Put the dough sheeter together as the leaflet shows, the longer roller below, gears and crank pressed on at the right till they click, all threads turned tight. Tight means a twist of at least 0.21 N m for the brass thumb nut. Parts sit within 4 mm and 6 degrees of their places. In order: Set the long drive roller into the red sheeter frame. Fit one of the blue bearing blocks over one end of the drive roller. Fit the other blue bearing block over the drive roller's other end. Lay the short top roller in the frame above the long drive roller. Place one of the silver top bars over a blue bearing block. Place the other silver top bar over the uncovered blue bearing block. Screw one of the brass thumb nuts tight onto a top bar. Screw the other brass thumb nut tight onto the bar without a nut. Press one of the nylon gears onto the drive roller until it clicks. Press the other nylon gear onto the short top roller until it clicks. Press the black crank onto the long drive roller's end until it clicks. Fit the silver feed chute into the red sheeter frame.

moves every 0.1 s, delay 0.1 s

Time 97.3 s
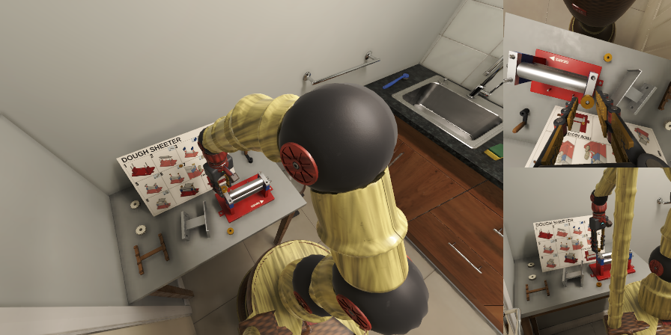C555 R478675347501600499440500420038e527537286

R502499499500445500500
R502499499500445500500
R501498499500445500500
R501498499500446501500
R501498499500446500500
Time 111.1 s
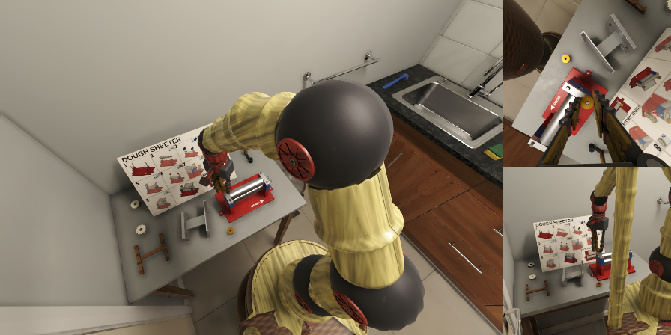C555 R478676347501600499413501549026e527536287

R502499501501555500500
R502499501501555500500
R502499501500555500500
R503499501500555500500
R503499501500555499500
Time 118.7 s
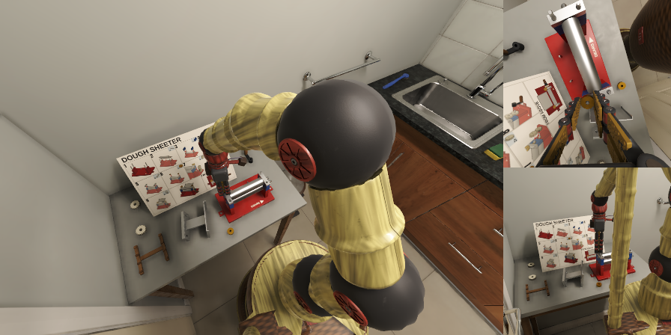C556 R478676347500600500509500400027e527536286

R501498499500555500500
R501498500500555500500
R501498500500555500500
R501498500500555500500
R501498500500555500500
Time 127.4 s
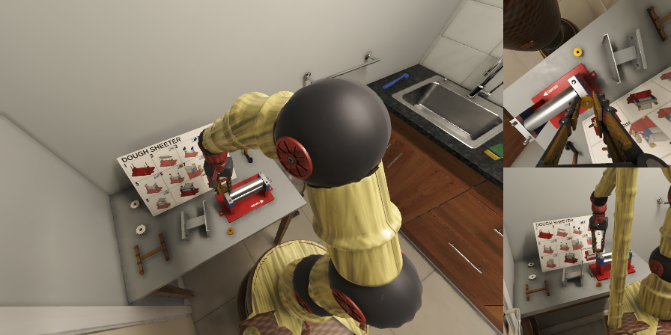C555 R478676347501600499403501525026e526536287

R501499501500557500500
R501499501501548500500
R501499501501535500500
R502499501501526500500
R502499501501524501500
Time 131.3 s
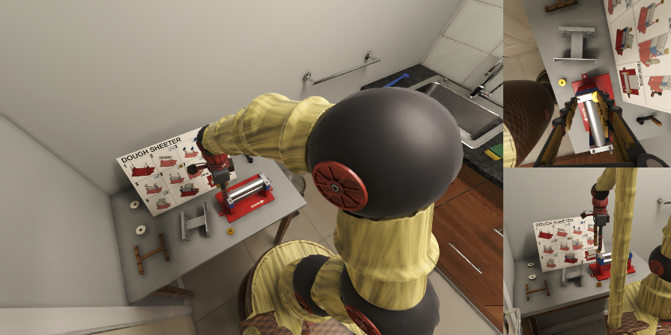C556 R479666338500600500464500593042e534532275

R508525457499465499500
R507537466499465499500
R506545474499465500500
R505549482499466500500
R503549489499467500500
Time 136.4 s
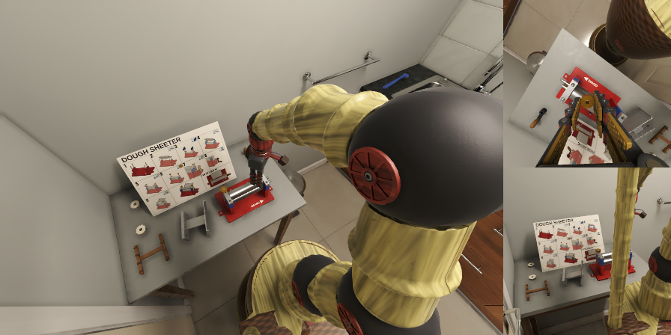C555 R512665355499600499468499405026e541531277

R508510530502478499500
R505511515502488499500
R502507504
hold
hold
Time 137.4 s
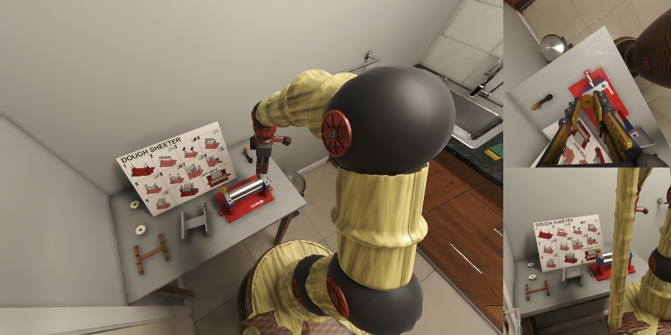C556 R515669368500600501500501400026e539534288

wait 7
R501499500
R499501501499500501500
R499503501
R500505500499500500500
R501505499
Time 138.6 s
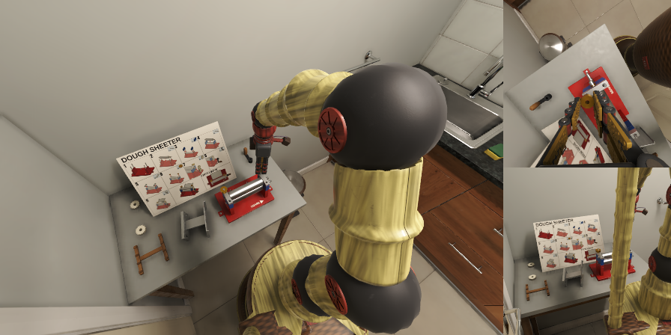C556 R515670369500600500500500400026e538534290

R501504499
R501504499
R501504499
R501505499
R501504499
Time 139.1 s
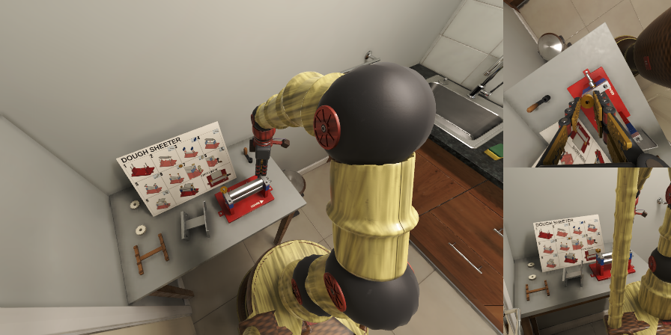C556 R515673369500600499500499400026e537535292

R501504499
R501504500
hold
R501498499
hold
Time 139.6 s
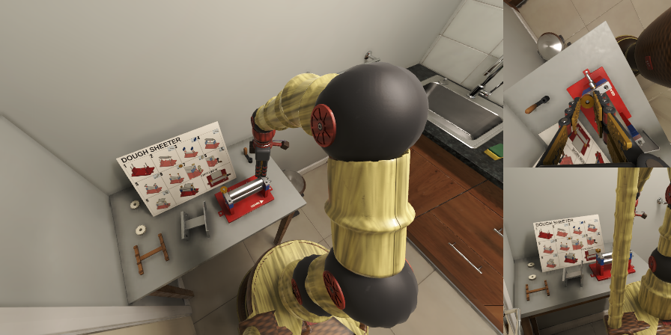C555 R515675369500600499500499400026e537536294

hold
hold
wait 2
R501498500500521500500
R501498500500542500500
R501498499500553500500
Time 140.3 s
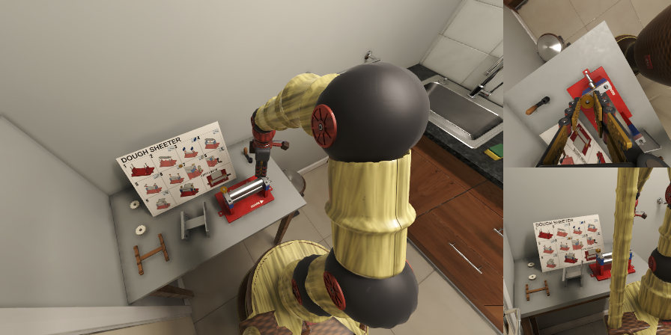C556 R515675368500600499481499402026e537536293

R501498499500554500500
R501498499500554500500
R501499499500554501500
R501499499500554501500
R500499499499554500500
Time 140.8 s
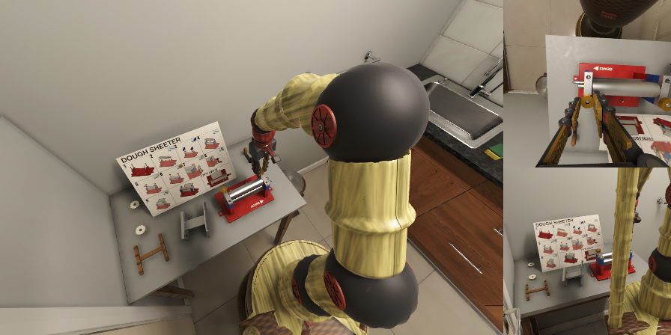C556 R515675368500600500413500450026e537536293

R500499500499554501500
R500499500500554501500
R500499500500554501500
R500499500500554501500
R500499500500554500500
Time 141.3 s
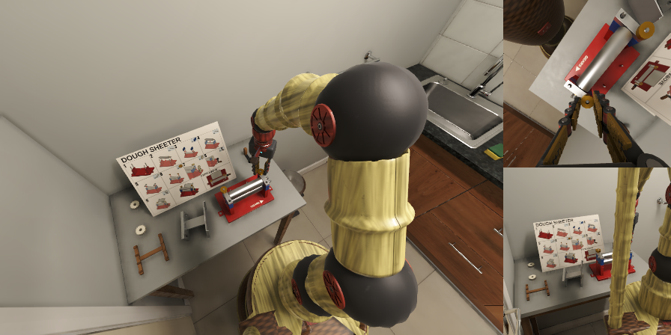C555 R515675369500600499410501543026e537536294

R500499500500554500500
R500499500500554500500
R500499500500554500500
R500499501500554500500
R500499501500554500500
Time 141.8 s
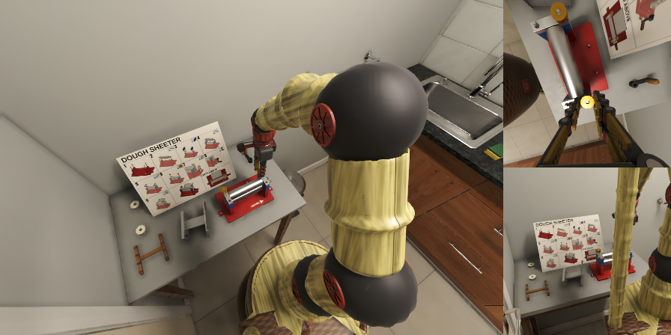C555 R515675369500600499492501600026e537536294

R500499501500554500500
R500499501500554500500
R500499501500554500500
R501499501500550500500
R501499501501532501500
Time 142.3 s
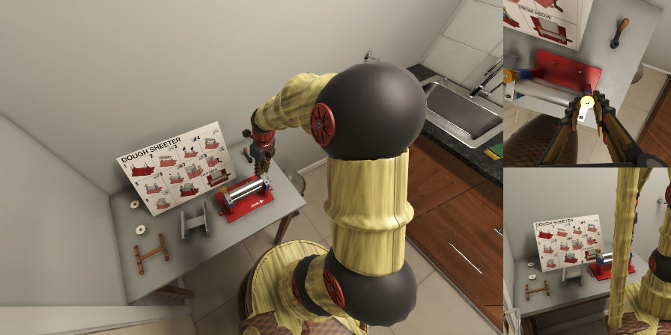C555 R515675369500600499571501570026e537536294

R501499501501513501500
hold
hold
R501498499500500500500
hold
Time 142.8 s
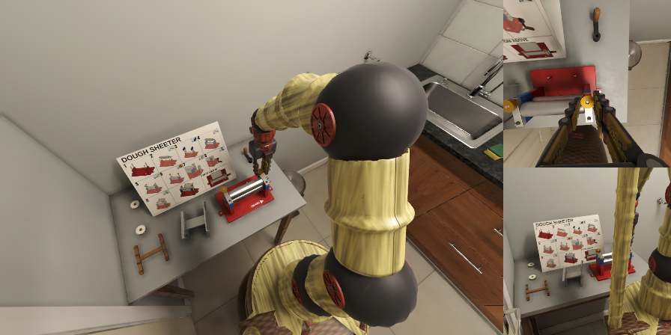C555 R515675369500600499588501547026e537536294

hold
hold
R501499500500500500512
hold
hold
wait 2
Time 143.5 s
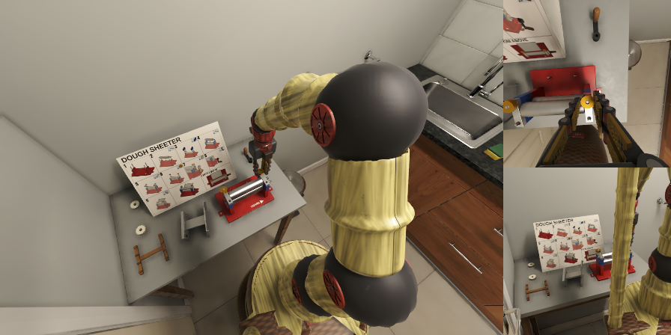C556 R515675368500600499588501547031e537536294

hold
R502498498500498500500
R502498499501482500500
R501498500501461500500
R501499500500449500500
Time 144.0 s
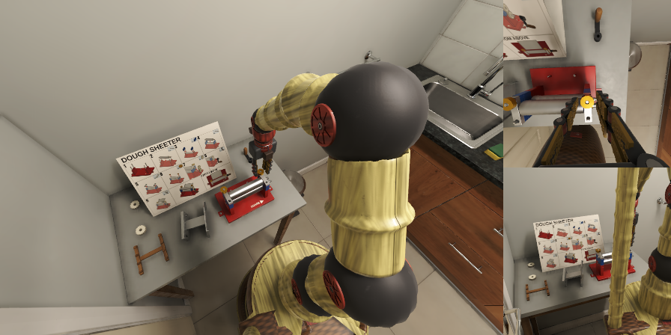C556 R515675368500600499584500555039e537536293

R501499500500446500500
R501499500500445501500
R501498499500445501500
R501498499500445500500
R501498499501445500500
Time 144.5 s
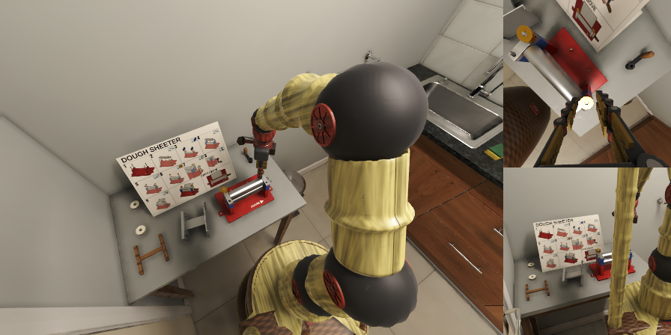C556 R515675369500600499505501600039e537536293

R501499499501445500500
R501499499500445500500
R501499499500445500500
R501498500500446500500
R502498499500446500500
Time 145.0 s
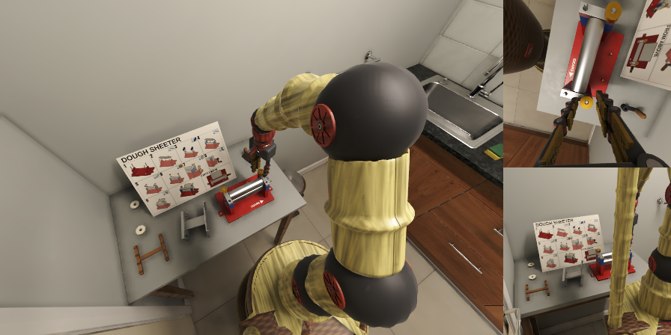C556 R515675368500600499414500552039e537536293

R502498499500445500500
R501499499500445501500
R501499500500445501500
R501499500501445500500
R501498499501445500500
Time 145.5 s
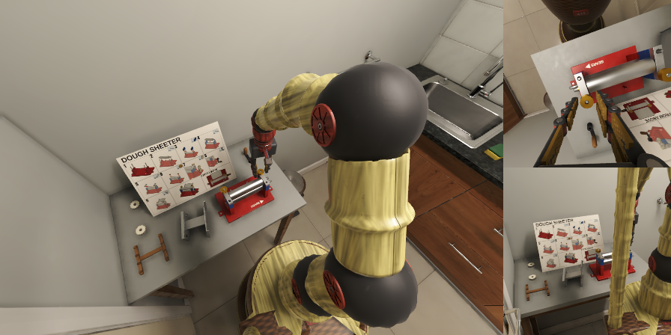C556 R515675369499600499406499467039e537536294

R501498499501445500500
R501498499500446500500
R501499499500446500500
R501499500500445500500
R501499500501445500500
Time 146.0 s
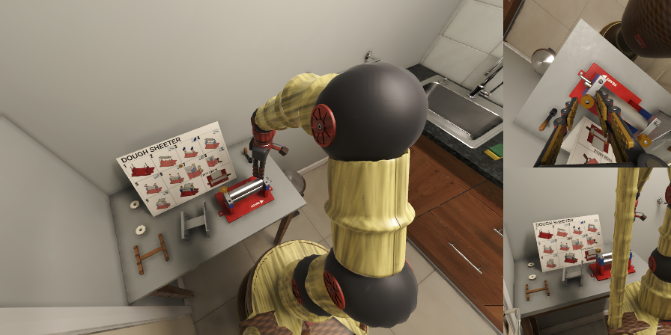C556 R515675368500600499483499401039e537536294

R501498499501445500500
R501498498501445500500
R501498499500445500500
R501499499500446500500
R501499500500446501500
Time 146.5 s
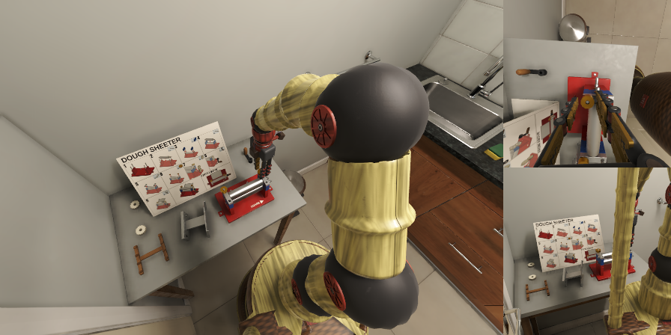C556 R515675369500600499566499425039e537536293

R501499499500445501500
R502498499500446500500
R502498499501463500500
R501499499501484500500
R501499499
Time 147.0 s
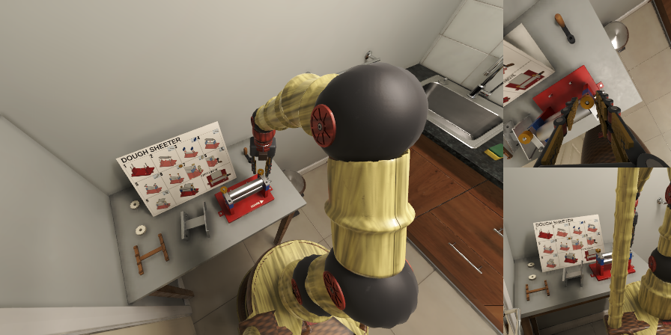C556 R515675369500600499600500503039e537536293

R501499499500500500500
R501498500500500500484
hold
hold
hold
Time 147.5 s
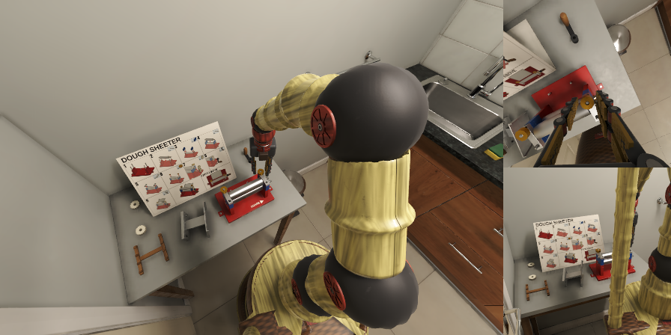C556 R515675369500600500600500507039e537536293

hold
hold
R501499499500500501492
hold
R501499499500502500500
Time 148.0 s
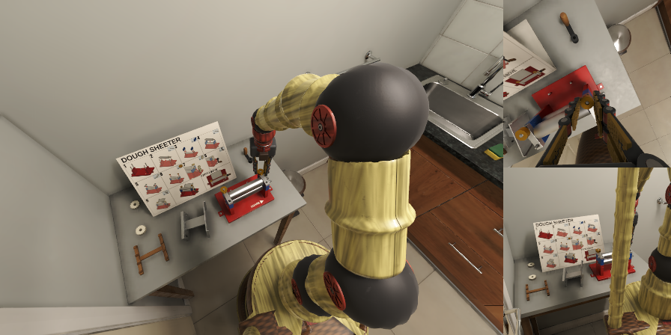C556 R515675369500600499600500507027e537536293

R501499499500518500504
R501499499500538500500
R501499499499551500500
R500499499499554500500
R500499499499555500500
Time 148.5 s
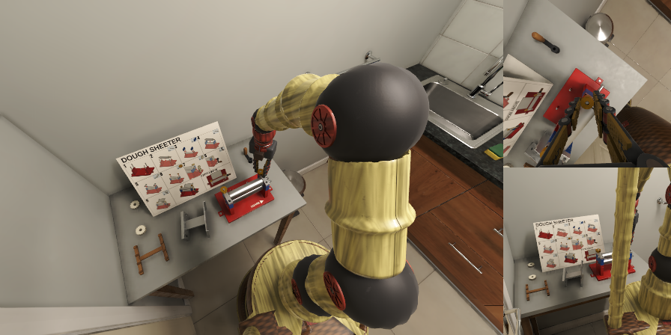C556 R515675369500600499589500454026e537536293

R500499499500555500500
R500499499500555500500
R500499500499555500500
R500499500499555501500
R500499500500555501500
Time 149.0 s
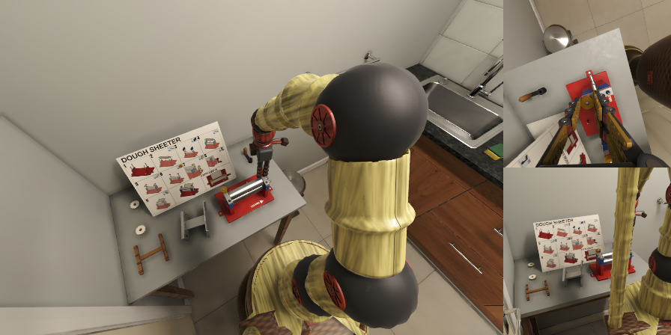C555 R515675369500600499502499400027e537536294

R500499500500555500500
R500499500500555500500
R500499501500555501500
R500499501500555501500
R500499501500555500500
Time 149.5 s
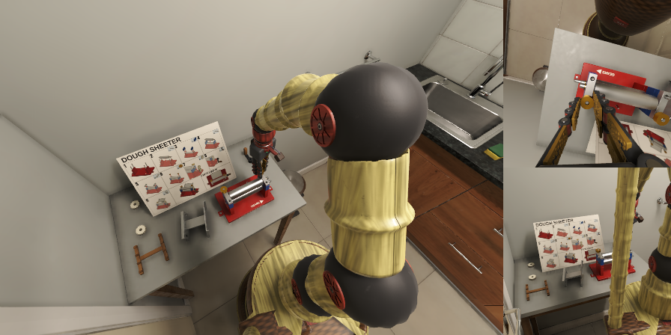C555 R515675369500600499424499435026e537536294

R500499501500555500500
R500499501500555500500
R501499501501555500500
R501499501501555500500
R501499501501555500500
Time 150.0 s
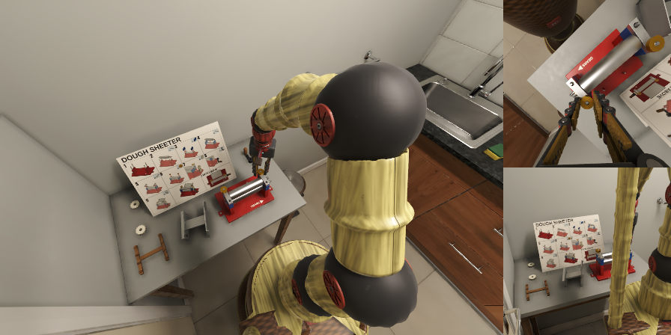C555 R515675368500600499404500526026e537536294

R501499501500555500500
R501499501500555500500
R502499501500554500500
R502499501500554500500
R502499501500555500500
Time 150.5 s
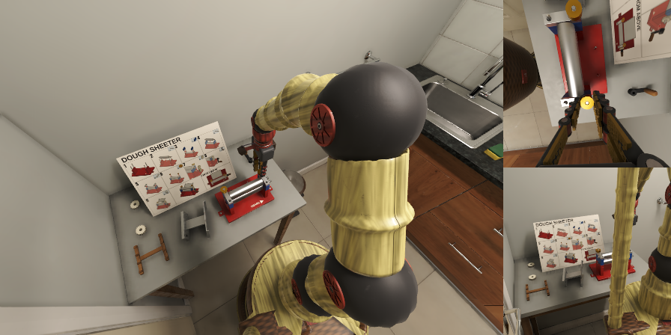C555 R515675369500600499467501594026e537536294

R502499500500555500500
R502499500500555500500
R502499500499555500500
R502499500499555500500
R502499500499553500500
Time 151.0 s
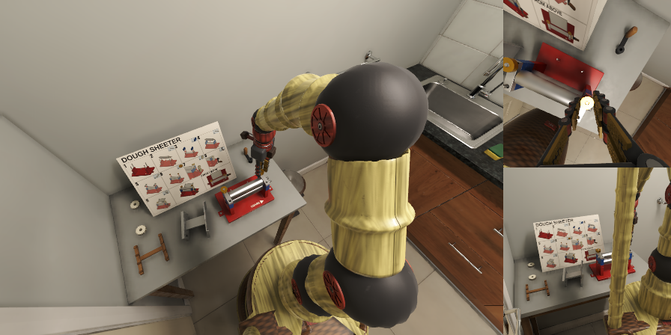C556 R515676369500600499568501574026e537536294

R502499499500537500500
R501499499500517500500
hold
hold
hold
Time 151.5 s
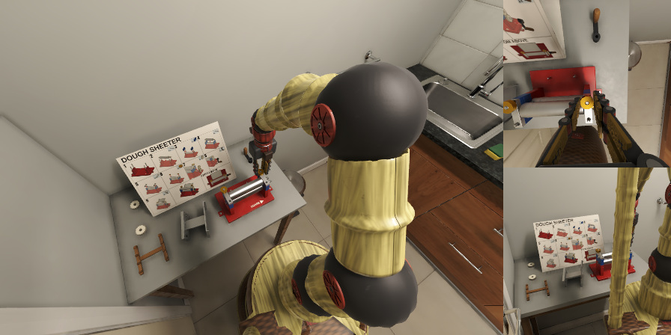C556 R515676369500600499588501547026e537536294

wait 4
R501500499500500500512
hold
hold
hold
R501498499
hold
R501498499500492500500
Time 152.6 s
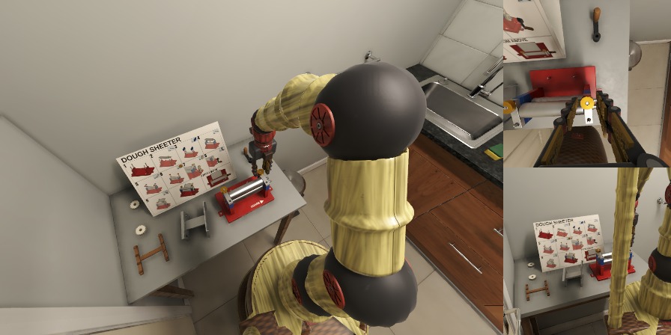C556 R515676368500600499588501547039e537536294

R501498499500472500500
R501499500500454500500
R501499500501446500500
R501499499501445500500
R501498499500445500500
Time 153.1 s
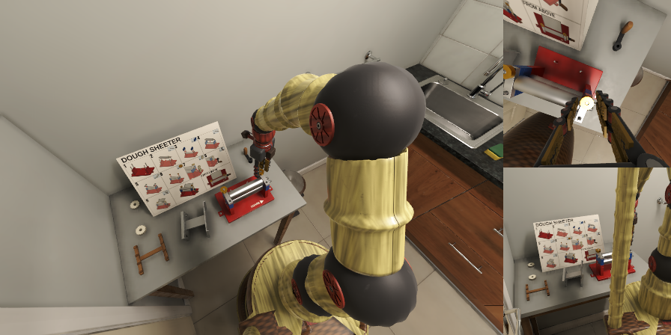C556 R515676368500600499551501586039e537536294

R501498499500445500500
R501498499500446501500
R501498499500446501500
R502499499500445500500
R502499499501445500500
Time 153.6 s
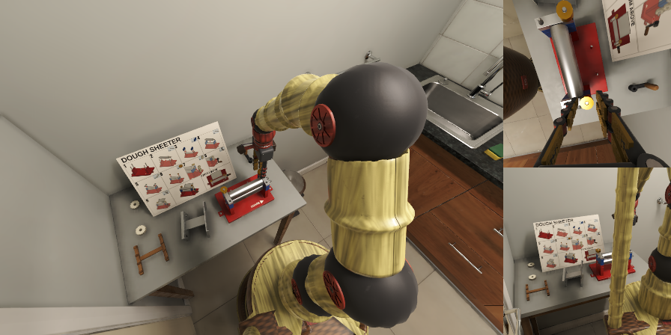C556 R515676368500600499458501591039e537536293

R501499499501445500500
R501498500500445500500
R501499500500445500500
R501499500500446500500
R501499499500446500500
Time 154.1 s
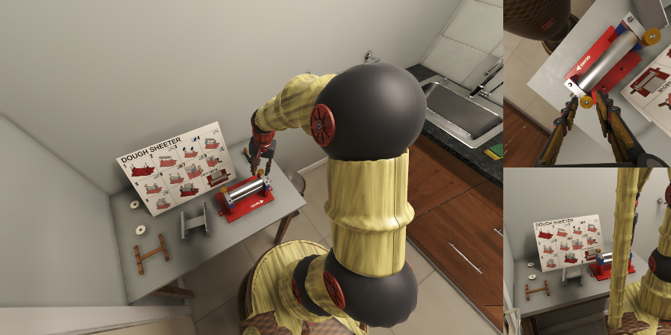C556 R515676369500600499401500515039e537536294

R501498499501445500500
R501498499501445500500
R501498499500445500500
R501499499500445500500
R501499500500445500500
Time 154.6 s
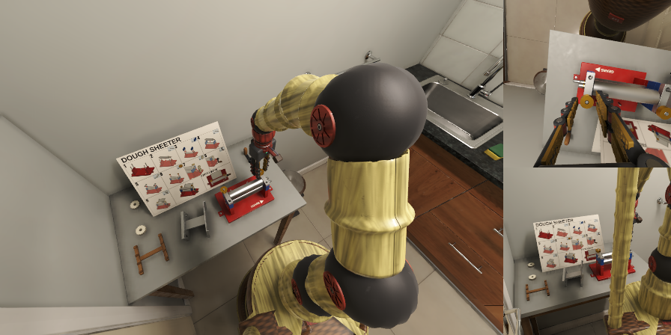C556 R515676368500600499432500427039e537536294

R502499499500445500500
R501498499500445500500
R501498499501446501500
R501498499501446501500
R502499499500445500500
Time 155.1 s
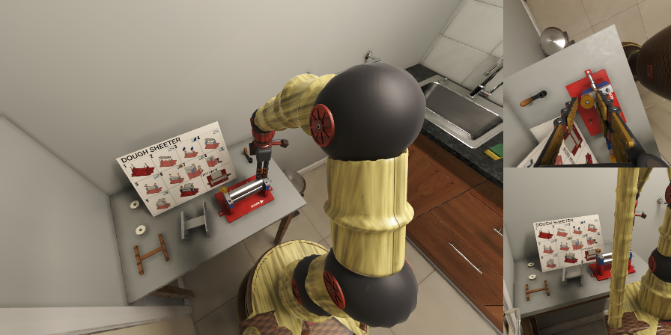C556 R515676368500600499523499403039e537536294

R501499499500445500500
R501499500501445500500
R501498499501445500500
R501498499500445500500
R501498499500454500500
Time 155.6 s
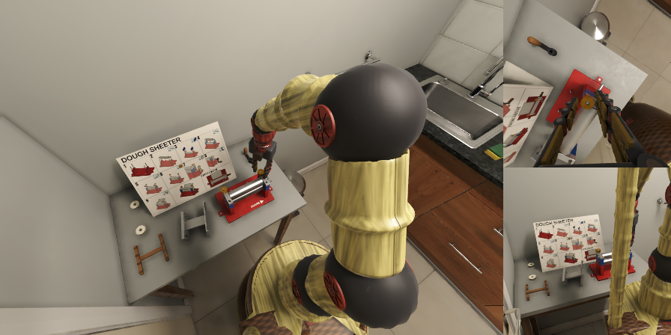C556 R515676368500600499593500464039e537536293

R501499499500474501500
R501499499500491501500
hold
hold
R501498499500501500484
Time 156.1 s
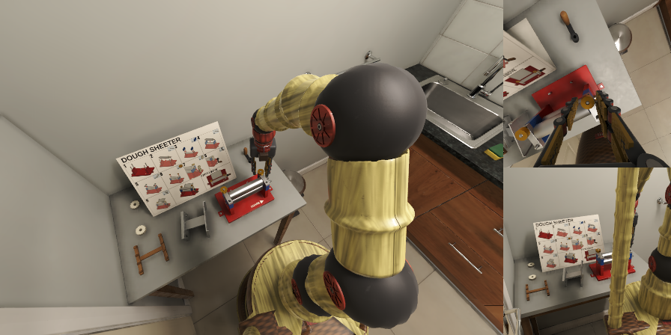C556 R515676368499600499600501507039e537536294

hold
hold
hold
hold
hold
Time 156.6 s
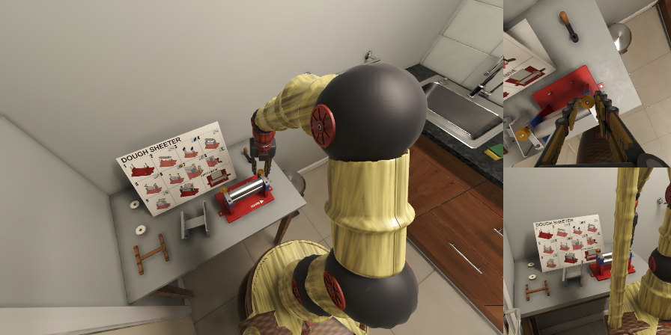C556 R515676368500600499600500506031e537536293

hold
R501499499500500500492
hold
hold
R501499499500508500504
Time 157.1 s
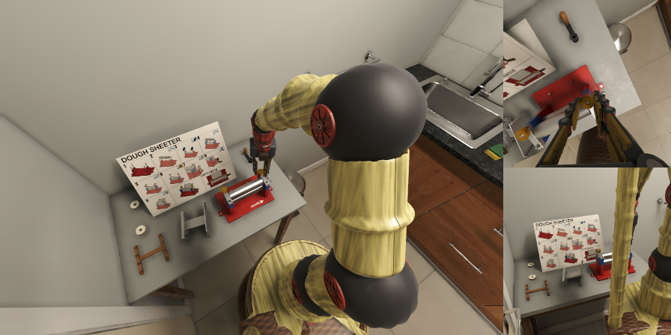C556 R515676368500600499600500506027e537536294

R501499499500528500500
R501499499500545500500
R501499499500553500500
R501499499500555500500
R501499499499555500500
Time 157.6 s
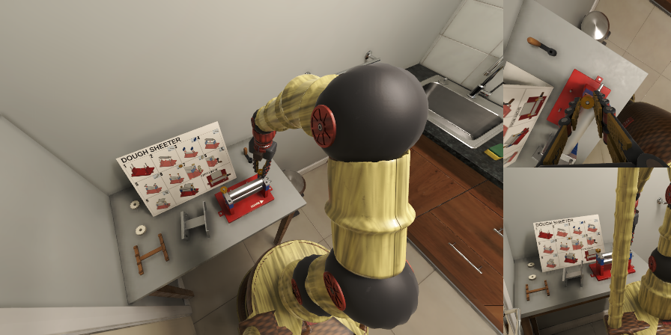C556 R515676368500600500578500438027e537536293

R501499499499555500500
R501499499499555500500
R501499499499555500500
R500499499499555500500
R500499499499555500500
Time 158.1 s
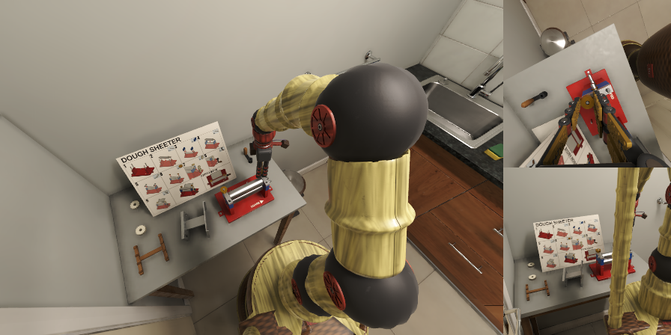C556 R515676368500600500502500400027e537536293

R500499499499555500500
R500499499500555500500
R500499499500555501500
R500499499500555501500
R500499499500556501500
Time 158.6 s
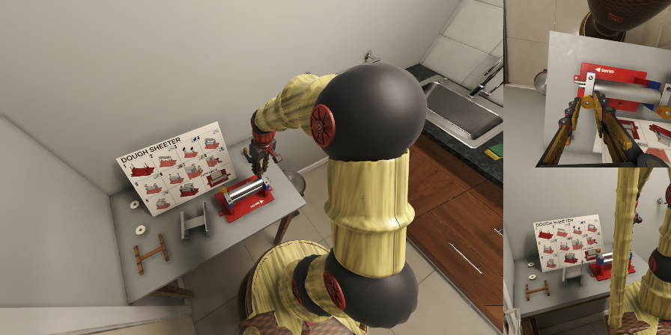C556 R515676368500600499418500443027e537536294

R500499500500555501500
R500499500500555501500
R500499500500555501500
R500499500500555501500
R500499500500555501500
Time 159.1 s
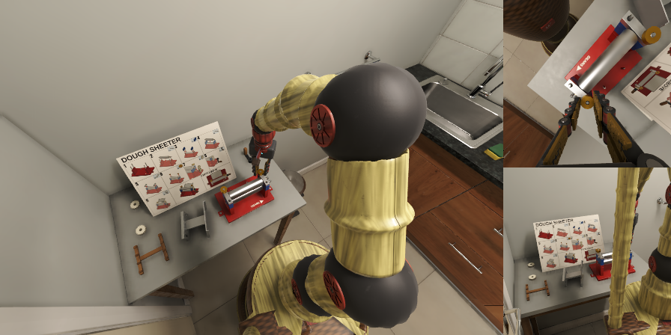C555 R515676368500600499411501545027e537536294

R500499500500555501500
R500499500500555500500
R500499500500555500500
R500499500500555500500
R500499500500556501500
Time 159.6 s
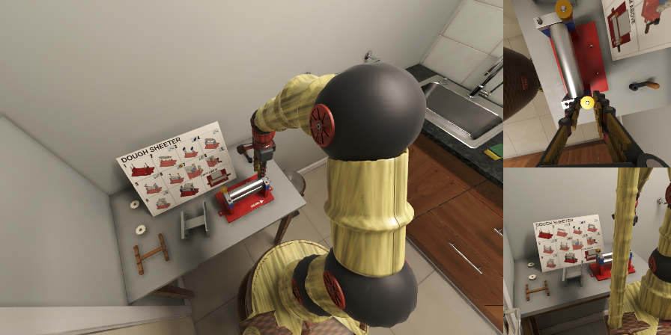C555 R515676368500600499477501597027e537536294

R501499500500556501500
R501499500500555500500
R501499500500555500500
R501499500500555500500
R501499500500547500500
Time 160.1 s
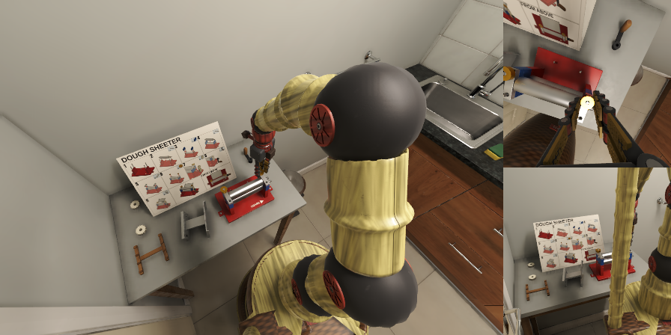C556 R515676368500600499569500573027e537536294

R501499500500527500500
hold
hold
R501499500500500500511
hold
hold
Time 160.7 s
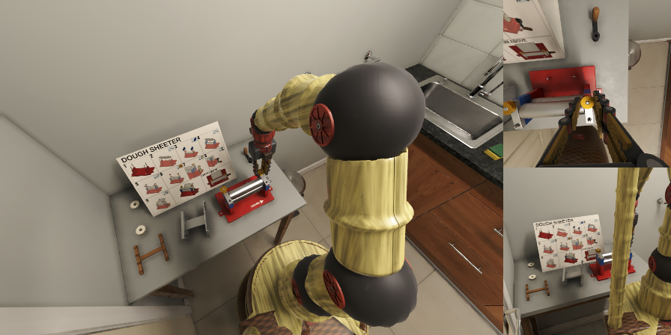C555 R515676368500600499589500546027e537536294

hold
hold
hold
R502498498500498501500
R501498499500482501500
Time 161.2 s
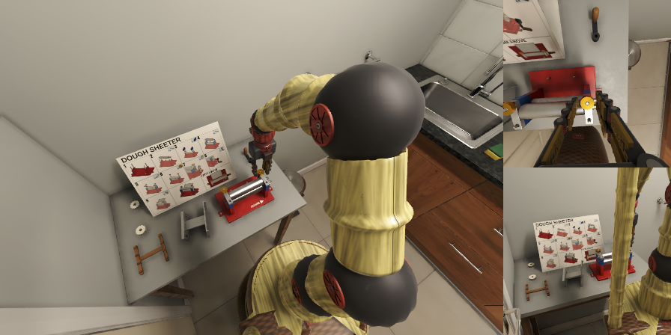C556 R515676368500600499589500546038e537536294

R501499499500462500500
R501499499501449500500
R501499499501445500500
R501498499500445500500
R501499499500445500500
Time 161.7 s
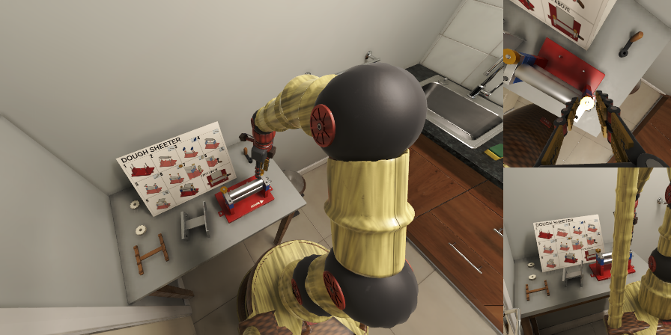C556 R515676368500600500534500594038e537536294

R501499500500445500500
R502499500500445500500
R502498499500445500500
R501498499500445501500
R501498499500445501500
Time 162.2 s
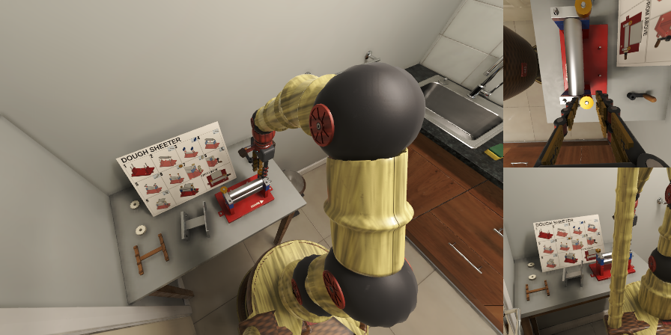C556 R515676368500600499441501581038e537536294

R501499499501445500500
R501499499501445500500
R501499499500445500500
R501498500500445500500
R501498500500445500500
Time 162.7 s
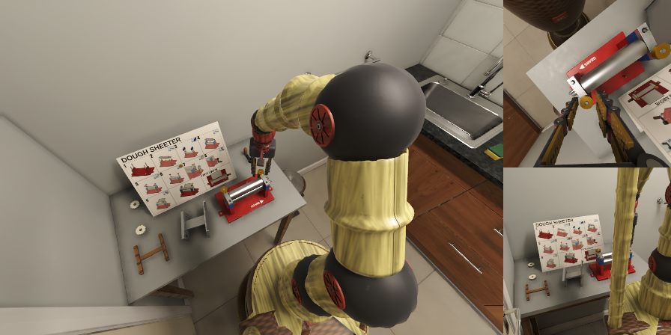C556 R515676368500600499400500496038e537536294

R501498499501445500500
R502499499501445500500
R502499499500445500500
R501499499500445500500
R501499500500445500500
